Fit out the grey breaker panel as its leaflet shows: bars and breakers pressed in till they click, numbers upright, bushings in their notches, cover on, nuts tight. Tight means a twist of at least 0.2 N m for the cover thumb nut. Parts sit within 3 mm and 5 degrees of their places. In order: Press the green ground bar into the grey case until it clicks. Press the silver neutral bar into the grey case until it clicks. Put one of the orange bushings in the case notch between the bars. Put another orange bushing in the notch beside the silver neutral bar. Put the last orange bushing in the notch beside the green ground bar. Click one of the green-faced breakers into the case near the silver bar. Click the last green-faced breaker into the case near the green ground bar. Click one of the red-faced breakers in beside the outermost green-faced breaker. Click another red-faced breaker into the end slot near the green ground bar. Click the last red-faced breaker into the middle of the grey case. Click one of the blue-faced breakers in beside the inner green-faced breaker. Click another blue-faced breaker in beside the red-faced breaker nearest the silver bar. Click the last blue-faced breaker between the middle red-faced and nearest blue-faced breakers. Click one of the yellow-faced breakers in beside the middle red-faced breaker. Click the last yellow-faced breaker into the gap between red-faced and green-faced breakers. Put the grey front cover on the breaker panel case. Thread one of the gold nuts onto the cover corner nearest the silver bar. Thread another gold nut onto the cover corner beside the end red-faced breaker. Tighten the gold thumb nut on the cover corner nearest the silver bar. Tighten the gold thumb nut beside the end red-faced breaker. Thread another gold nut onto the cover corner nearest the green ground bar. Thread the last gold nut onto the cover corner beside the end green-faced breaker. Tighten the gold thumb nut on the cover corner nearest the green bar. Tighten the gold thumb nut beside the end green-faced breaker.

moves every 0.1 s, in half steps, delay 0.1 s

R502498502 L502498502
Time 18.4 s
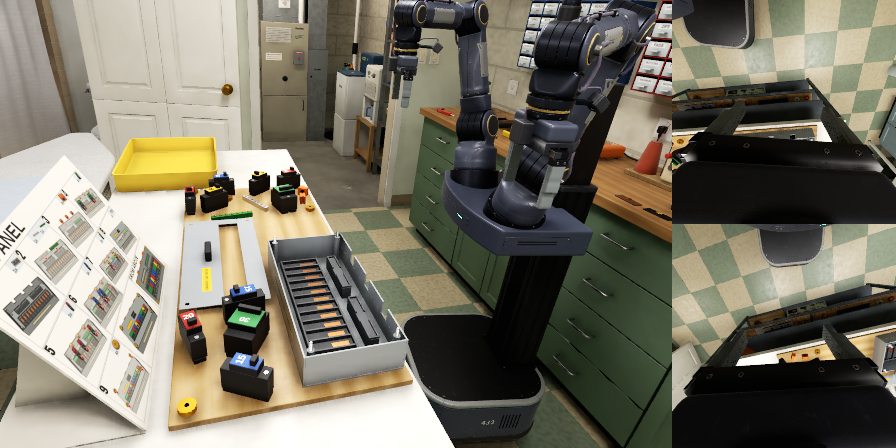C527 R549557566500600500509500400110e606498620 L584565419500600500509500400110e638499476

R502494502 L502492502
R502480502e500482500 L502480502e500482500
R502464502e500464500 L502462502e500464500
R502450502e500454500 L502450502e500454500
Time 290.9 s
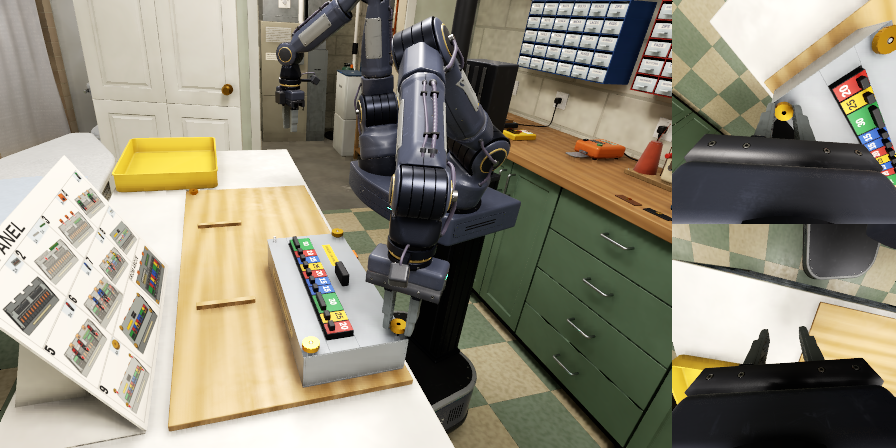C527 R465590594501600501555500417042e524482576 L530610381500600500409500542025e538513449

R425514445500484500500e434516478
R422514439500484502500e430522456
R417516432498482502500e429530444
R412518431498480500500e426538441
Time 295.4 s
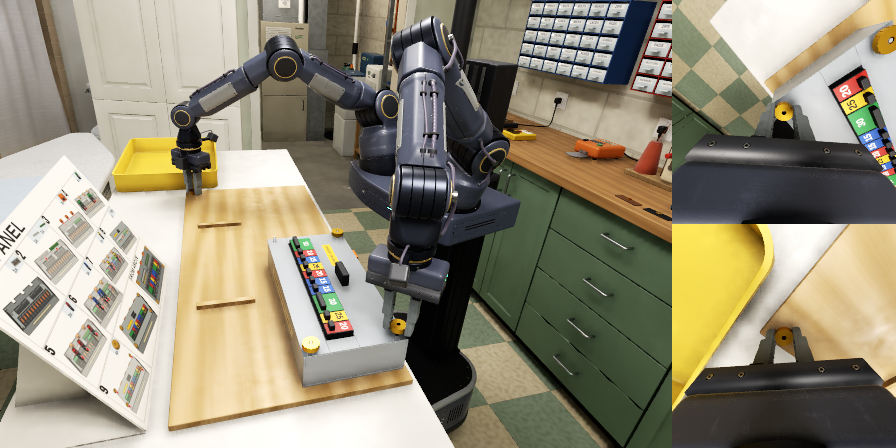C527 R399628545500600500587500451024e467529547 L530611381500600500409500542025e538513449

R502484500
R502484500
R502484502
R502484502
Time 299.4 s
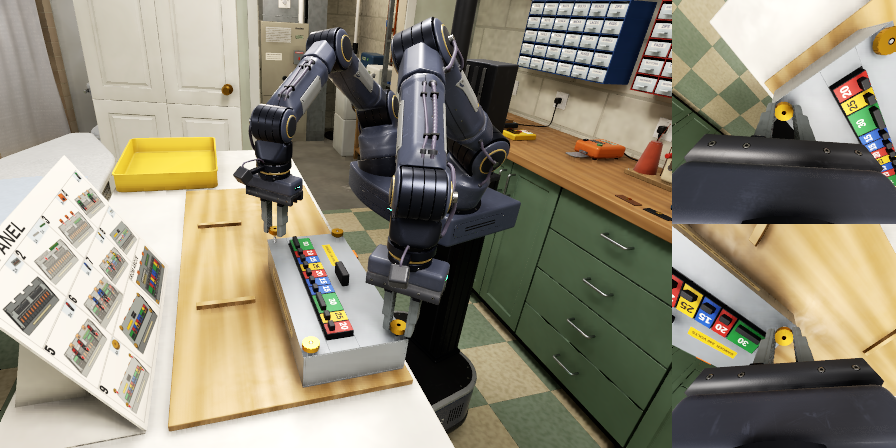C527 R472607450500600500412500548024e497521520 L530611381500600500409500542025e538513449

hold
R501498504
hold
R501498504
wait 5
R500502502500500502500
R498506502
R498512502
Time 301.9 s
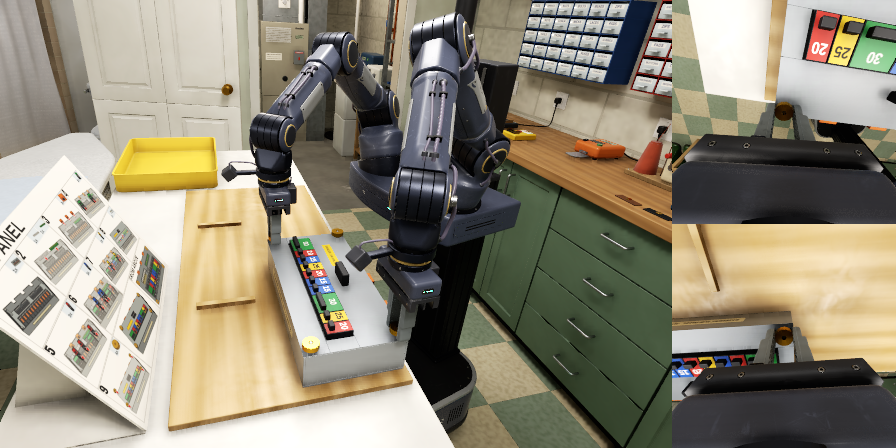C527 R472612450500600500479500598024e500522517 L530612381500600500476500597025e544510446

R501500504500620502500e530502483 L501500504500624500500
R501500504502618502500 L501500504500622500500
R501500504500616502500 L501500504500620500500
R499500504500618500500 L501502504500622500500
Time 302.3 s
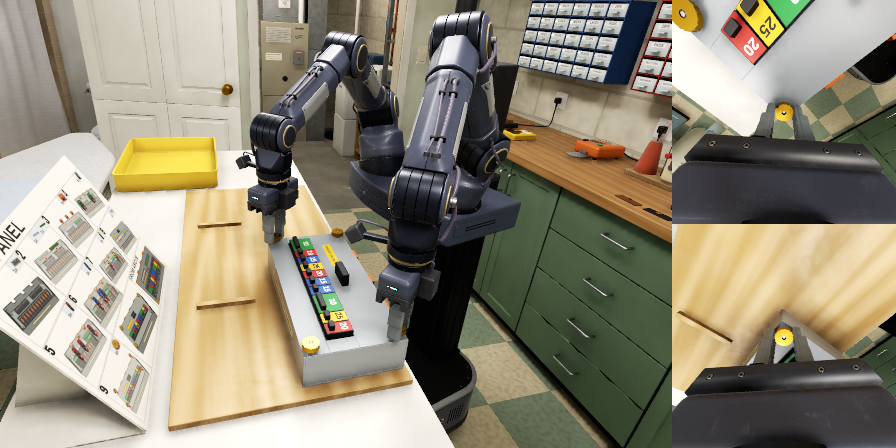C527 R472612450500600500561500579024e506522514 L530612381500600500560500580025e552508442

R499500504500618500500 L501502504500622500500
R498500502500618502500e529510481 L501502504500622500500
R498500502500618502500 L503502504500620500500
R498500502500618502500 L503502504500620500500
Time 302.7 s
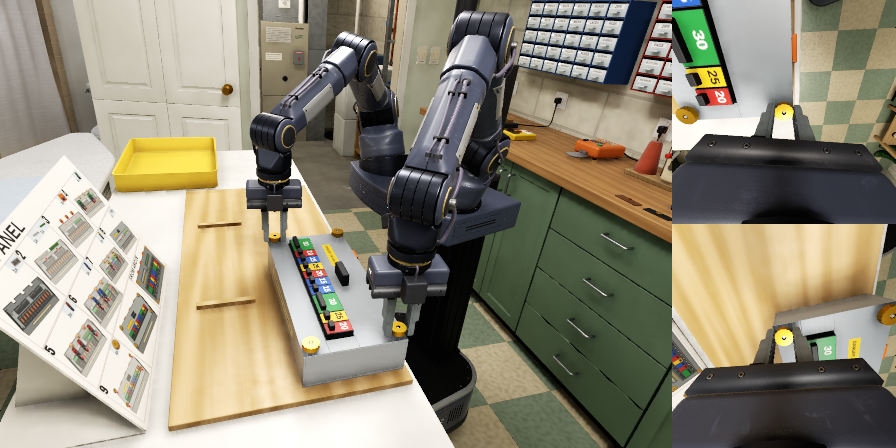C527 R472612451500600500600500505024e511522512 L530612381500600500600500503025e559508439

R498500502500618502500 L503502504500620500500
R498500502500618502500 L503502504500622500500
R499500504500618502500e526516484 L503502504500622500500
R499500504500620502500 L503502504500622500500
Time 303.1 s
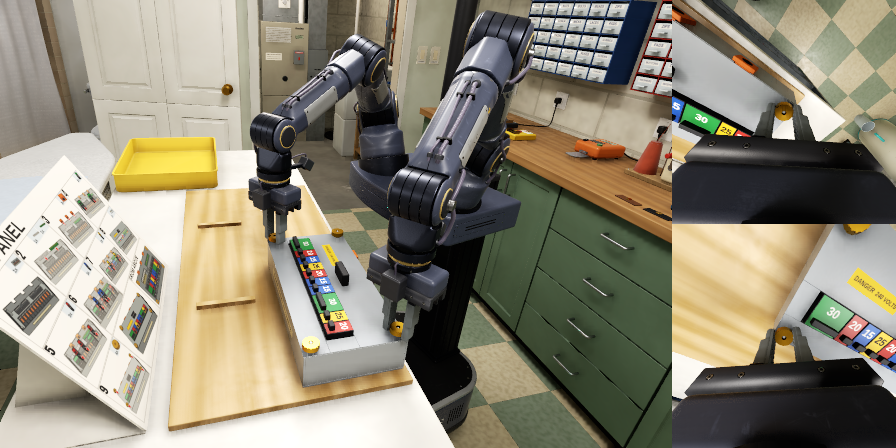C527 R472612450501600500570500428024e516524509 L530612381500600500566500425025e565508435

R499500504500620502500 L503502504500622500500
R499500504500616502500 L503502504500620500500
R499500504502616502500 L503502504500620500500
R499500504502616502500e520524485 L502502502500620500500
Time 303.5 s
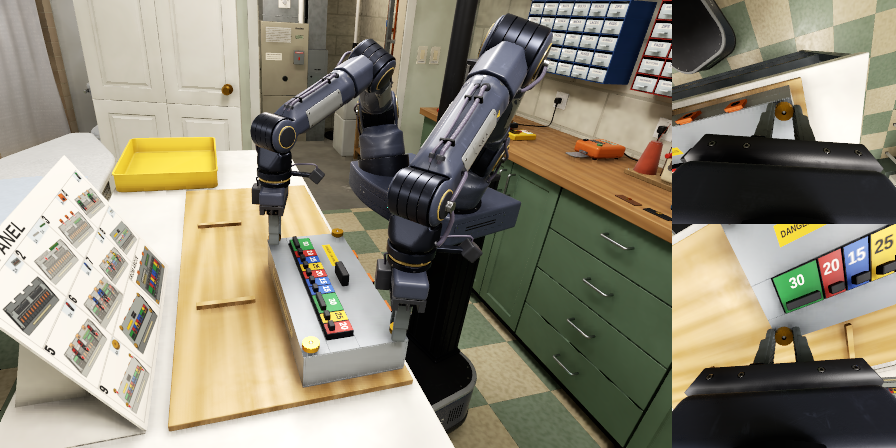C527 R472612450500600500490500400024e521526506 L530612381500600500483500401025e571509432

R499500504500618502500 L502502502498622500500
R499500504500618500500 L502502502498620500500
R499500504500618500500 L502502502500620500500
R500500502500618500500e516524487 L502502502500620500500
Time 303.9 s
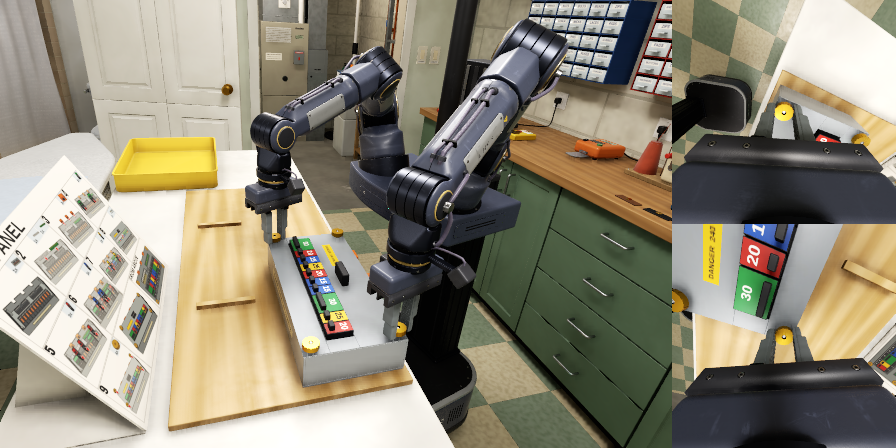C527 R472612450500600500418500443023e524530504 L530612381500600500413500451025e576511430

R500500502500616502500 L502502502498620500500
R500500502500614502500 L500502502498618500500
R498500502500586502500 L500502502500588500500
R498500502500558500500 L500502502500558500500
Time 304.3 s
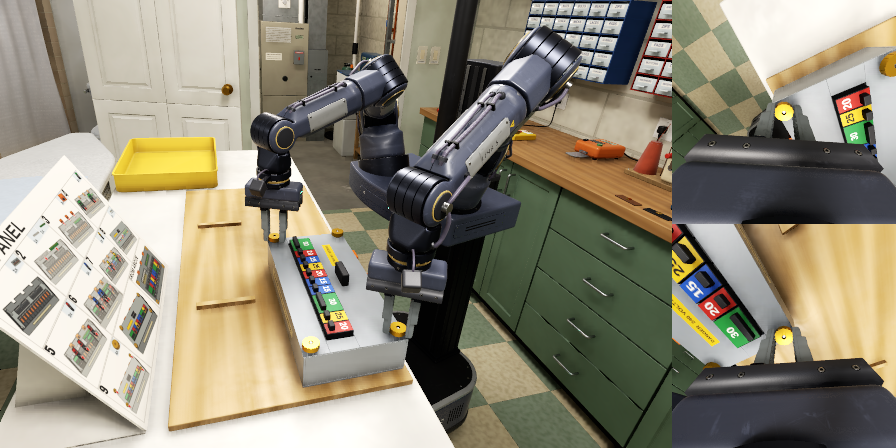C527 R472612450500600500402500521023e528533502 L530612381500600500405500532025e580514427

R498500502500542500500 L500502502500544500500
R498500502500540502500 L500502502500540500500
R498500502500538502500 L500502502500540500500
R498500502500536502511 L501502504500538500510e529524481
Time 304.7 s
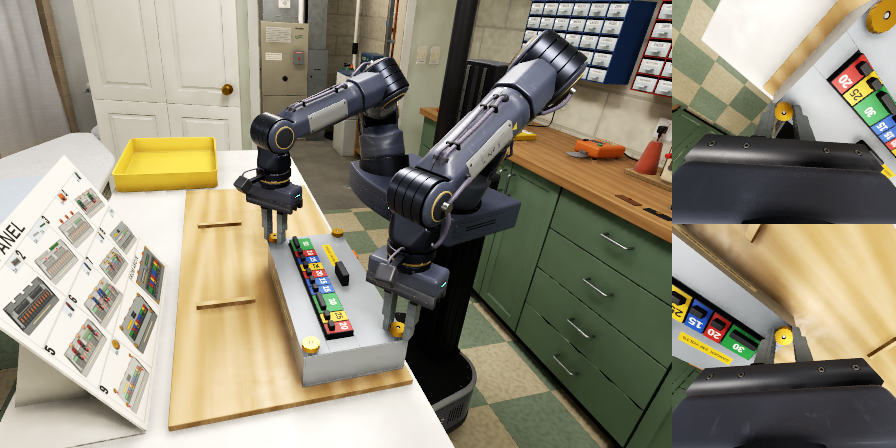C527 R472612450500600500414500551023e528535502 L530612381500600500421500561025e582515426

R498500502500522500500 L500502502500522500500
Le516518487
L500502502500500500500
R500500502500500502500
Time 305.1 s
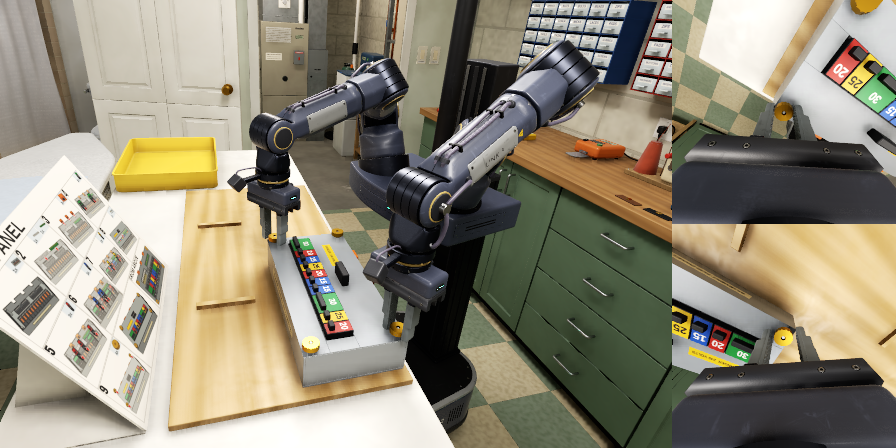C527 R472612450501600500422500562034e528535501 L530612381500600500431500572034e586518423

R503498504
R503498504500492500500 L501498506500492500500
R501498504500454500500e496502499 L501498504500452500500
R500498502500410500500 L500498502500408500500
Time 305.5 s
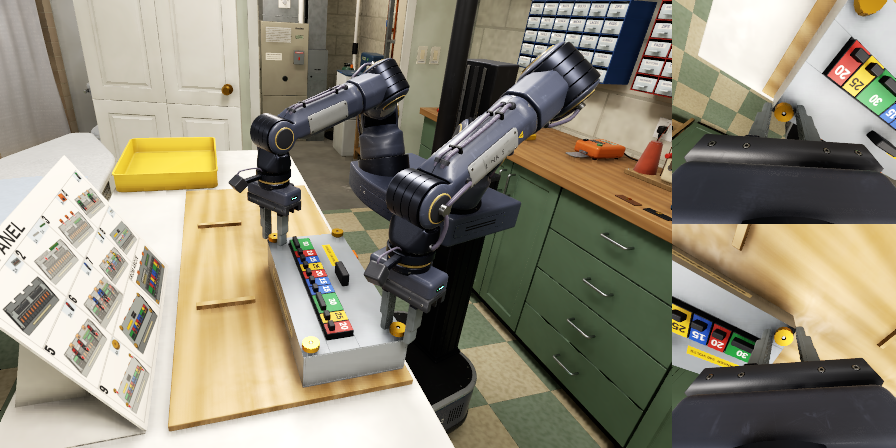C527 R472612450500600500418500557034e529535501 L530613381500600500426500568035e586519423

R501498504500390500500 L500496502500386500500
R500498502500384498500 L501496504500378500500
R501498504500384498500e485490506 L501498504500378500500
R500498502500384498500 L502498502500382500500
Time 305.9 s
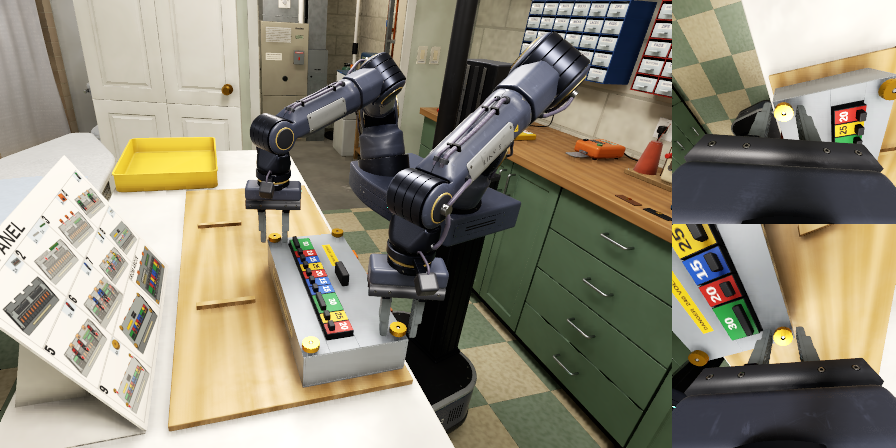C527 R472612450500600501402500482034e526532503 L530612381500600500400500492035e583516425

R502498502498384500500 L502498502500380500500
R500498502498384500500 L500496502500380500500
R501500504500384500500e483490507 L501498504500382500500
R501498504500386500500 L500498502500382498500
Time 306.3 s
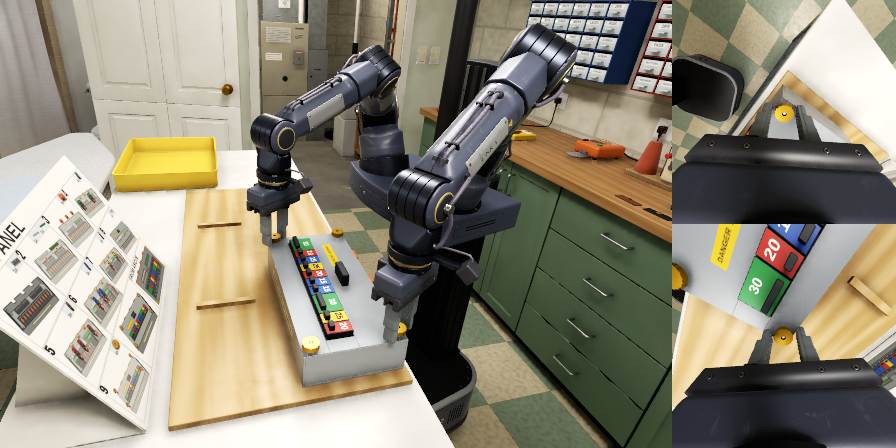C527 R472612450500600500449500414034e524529505 L530612381499600500443500418035e579513428

R503498504500386498500 L501498504500382498500
R500498502500384498500 L501498504500380500500
R498498502500384500500e479496505 L501498504500380500500
R502498502500384500500 L500498502500380500500
